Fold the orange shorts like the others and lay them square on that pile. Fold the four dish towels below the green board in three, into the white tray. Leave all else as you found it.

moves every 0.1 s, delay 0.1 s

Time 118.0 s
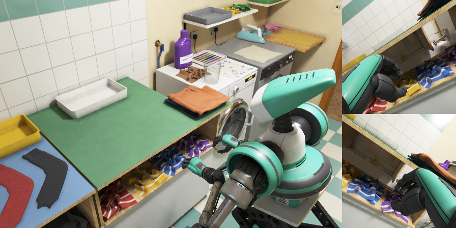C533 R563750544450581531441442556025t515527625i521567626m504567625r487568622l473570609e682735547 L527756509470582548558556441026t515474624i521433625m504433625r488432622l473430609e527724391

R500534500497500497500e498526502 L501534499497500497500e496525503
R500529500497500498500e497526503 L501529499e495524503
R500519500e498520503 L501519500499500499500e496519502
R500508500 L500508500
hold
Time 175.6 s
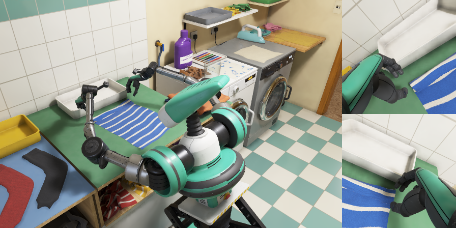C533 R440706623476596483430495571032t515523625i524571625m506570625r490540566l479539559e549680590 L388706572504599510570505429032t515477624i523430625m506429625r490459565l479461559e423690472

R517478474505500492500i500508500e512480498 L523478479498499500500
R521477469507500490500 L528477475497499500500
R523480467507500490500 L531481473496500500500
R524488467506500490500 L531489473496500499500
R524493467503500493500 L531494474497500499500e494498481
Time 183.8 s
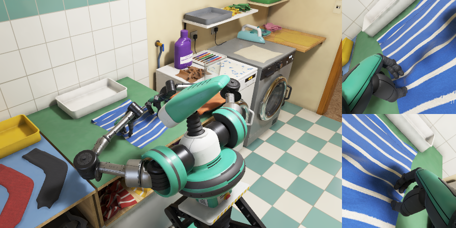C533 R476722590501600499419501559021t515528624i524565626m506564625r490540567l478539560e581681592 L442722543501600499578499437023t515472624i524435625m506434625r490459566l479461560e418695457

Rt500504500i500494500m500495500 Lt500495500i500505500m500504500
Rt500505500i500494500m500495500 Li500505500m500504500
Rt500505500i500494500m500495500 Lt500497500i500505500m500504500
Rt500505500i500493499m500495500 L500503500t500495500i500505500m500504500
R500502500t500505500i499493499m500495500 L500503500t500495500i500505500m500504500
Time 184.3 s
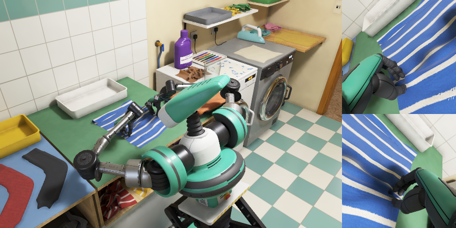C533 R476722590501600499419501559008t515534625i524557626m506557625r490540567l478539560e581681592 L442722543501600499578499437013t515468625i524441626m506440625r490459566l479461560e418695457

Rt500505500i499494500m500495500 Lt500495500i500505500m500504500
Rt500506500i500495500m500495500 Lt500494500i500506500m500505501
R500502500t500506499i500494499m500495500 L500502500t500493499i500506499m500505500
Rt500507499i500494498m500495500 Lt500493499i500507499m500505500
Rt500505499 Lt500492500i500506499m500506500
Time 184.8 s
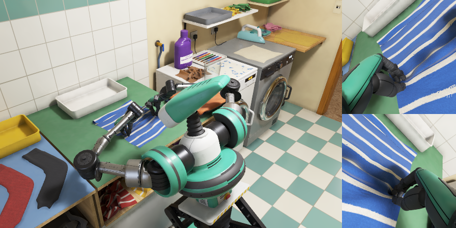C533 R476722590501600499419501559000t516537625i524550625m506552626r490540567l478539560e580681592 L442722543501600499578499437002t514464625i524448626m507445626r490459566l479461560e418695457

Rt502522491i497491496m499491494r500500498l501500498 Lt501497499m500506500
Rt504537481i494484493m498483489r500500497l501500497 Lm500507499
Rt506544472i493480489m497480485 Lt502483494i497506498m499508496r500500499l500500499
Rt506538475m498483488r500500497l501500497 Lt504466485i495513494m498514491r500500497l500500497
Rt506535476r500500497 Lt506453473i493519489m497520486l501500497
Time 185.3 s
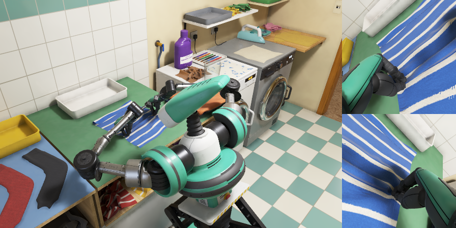C533 R477722590501600499419502559000t515548622i523547625m506547624r490540563l479539557e580681592 L442722544501600499578499437000t514457624i523452625m506452624r491459565l479461559e418695457

Rr500500497l501500497 Lt507457473i493521488m498518487r500500497
Ri493480489m498482488r500500497 Lr499500497l501499497
Rr500500497l500500498
Rl500501498 L500502499i492520489r500500497
Rt506535477r500501497 Lr500499497l500500498
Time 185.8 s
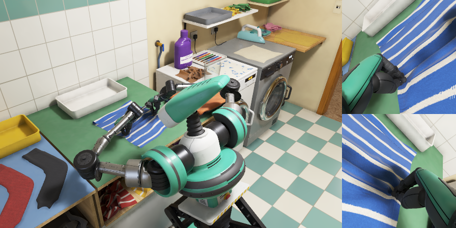C533 R477722590501600499419501559000t515548622i524547624m506547623r490540559l479539553e580681592 L442722543501600499578499437000t515452623i524453625m505452624r490459561l479460555e418695457

Rl500501499 Ll500500498
Rl500501499 Lr500499497l500500498
Rr499501499 Ll500499498
Rr499501499l500501499 Lr500499498
Rr499501499 Ll500499499
Rr500502499l500501499 Lr499499499l500499499
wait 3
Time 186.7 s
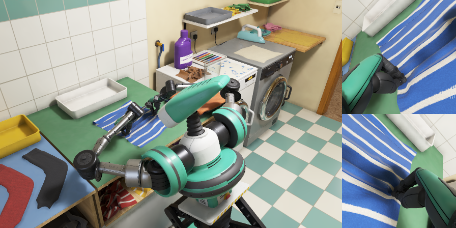C533 R477722590501600499419501559000t515549622i524547625m506547624r490543556l478542551e580681592 L442722543501600499578499437000t515452623i524453625m505452624r490458556l478458551e418695457

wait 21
R500496500 L500498500
R500491500 L500493500
R500488500 L500489500
R500488500 L500488499
R500488500 L500488499
R500489499 L500489500
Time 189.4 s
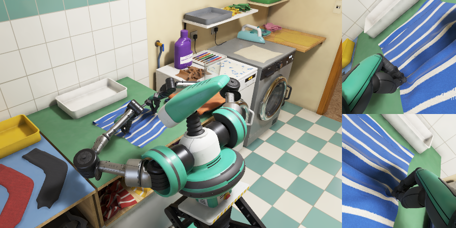C533 R476717590501600499419502559000t515549622i524547625m506547624r490543556l478542551e580680592 L442717543501600499578499437000t515452623i524453625m505452624r490458556l478458551e418693458

R500493499 L500493500
Rt502514493i497493496m500493496r500500499 Lt500502501i499498501m501499501r500500501l501500501
Rt501510495i499496498m499496498r500501498l500501498 Lt500503501i500497501m500498502r500501503l501501503
Rt500505497i499498499m498498499 Lt500503500r500501505l501502504
Ri499496499r499501498 Lt500498498m499500500
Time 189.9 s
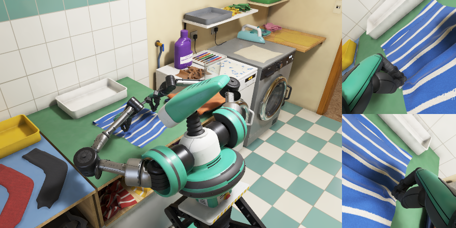C533 R476715590501600499419502559000t516548622i525549625m506548624r490543555l478542550e580679591 L441716543501600499578498437000t515456624i524450626m506450625r490458558l478459553e418693458

Rt499502498i499498500m499500500r499501498l500501498 Lr500500502
R500500501t499497500i500501500m500502502r500501500l500500501 Lt500499499i501500500r500500501l500500501
R500501501t499497500r500499503l501499503 L500501501t500498499
Rr500498504l501498504
Rt499499500i501502501m500502501r500498505l501498504 L501500500l501500500
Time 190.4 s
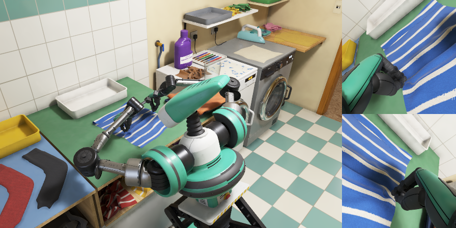C533 R476715590501600499419502559000t514545622i524548625m504548625r490543555l478542550e580679592 L441716543501600499578498437000t515456623i525451625m505450625r490459561l478460556e418693458

Rl501499503 Lr500500499
Rt499499500l501499502 Lm500499500l501500499
Rt499496500i503505501m499505501r500500502 Lt500501500i501496501m499496501
Rt498483502i503516503m500516503l500500502 Lt500514502i502485503m500484503r500500502l500500502
Rt498470502i503527503m500530503r500501504l500500503 Lt500529501i503470503m499476502r500502503l500501504
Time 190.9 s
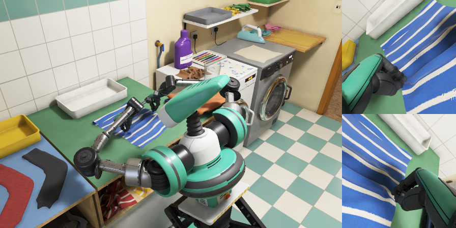C533 R476715590501600499419502559000t514543621i526550626m504551626r490542560l479540554e580679592 L442716543501600499578498437000t515457623i525450626m504448625r490459561l479460555e418693458

Rt500469501i501530501m500526500l500499503 Lt500531500i501471501m501475500r500502504
Rt501480500m501520499r500500502l500500503 Li500481499m501480499r500501503
Ri498509497m501509498r500500502l500500502 Li498491497m501489499l500500501
Ri497505497m502504499r500499501l500500502 Lt500503500i498494497
Rr500499501 Lr500499501
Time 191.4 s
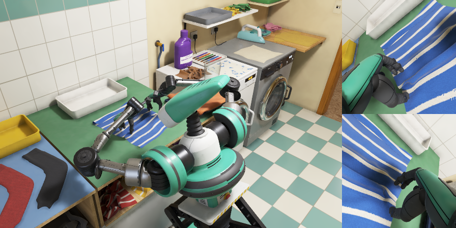C533 R476715590501600499419502559055t514511623i526580627m505583626r490542564l478540558e580679592 L442716543501600499578498437055t514489623i526421627m505418626r490460565l478461559e418693458

Rt501500501m501500500r500499501
Rm500499500l501499501 Lt501499501i499500500m501501500
Rt501501501i499499500m501499499r500499501 Lm501501499
Ri499499500
Rr500499501
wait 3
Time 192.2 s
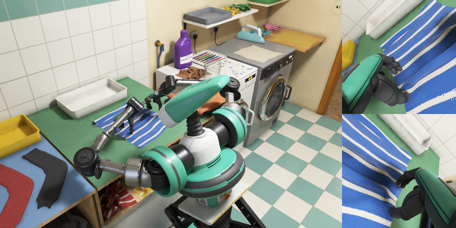C533 R476715590501600499419502559055t515511624i523582625m507582625r490540566l479539560e580679592 L442716543501600499578498437055t515488625i524419626m506418625r490460566l478461559e418693458

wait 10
R501502499500500501500t500501500 L501502499
R501504499t501512499i500494500m500495500r500500499l500500499 L501504498t500489499i500506500m500505500r500500499l501500499
R501505499t500502500i500498500m500498500r499500500 L502505498t500498500i500502500m500502500r500501500l501500500
R500505498t501510499i500495499m500495499r500500499 L502505499501500501500t500492499i500504499m500504499r500501500
R500505498501500501500t500497500i501500500m500499500r500500501 L501505499t500502500i500499500m500501500r500500501l500500501
R501505498 L501504498
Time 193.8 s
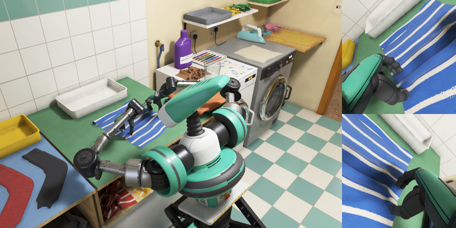C533 R477718590500600500419500559042t516520624i524577625m507578624r490540566l479539559e581681592 L442719543500600500577500437044t515482624i524423625m506422624r490460566l479461559e418694458

R501503499i500501501 L501503498i500499500m500499501
hold
hold
L500499500
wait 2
R500501500 L500500500
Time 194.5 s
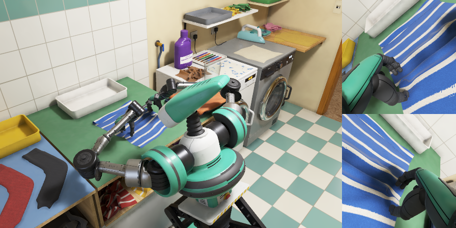C533 R477719590500600500419500559048t515515624i524578626m507578625r490540566l479539559e581681592 L443719542500600500578500437048t515484624i524422625m506421625r490460566l479461560e418694457

R500502500 L500502500
R500503500 L500504500
R501503500 L501504500
R501503499 L501503499
R500504499 L500503499
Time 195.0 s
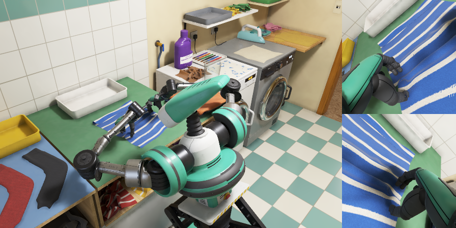C533 R477721590500600500419500559048t515515624i524578626m507578625r490540566l479539559e581682592 L443721543500600500578500437048t515484624i524422625m506421625r490460566l479461560e418695457

R500504500 L500504500
R500504500 L500504500
R500503500 L500503500
R500503500 L500503500
R500504500i500500499 L500504500
